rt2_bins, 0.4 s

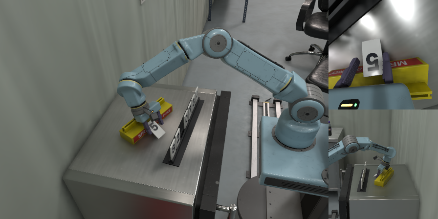R 608 192 25, -33 16 -93, 42 91 0, 57. Camera 327 833 717, 24 -72 -65, -96 -27 -6

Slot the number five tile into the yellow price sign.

0 128 128 128 128 128 128 237
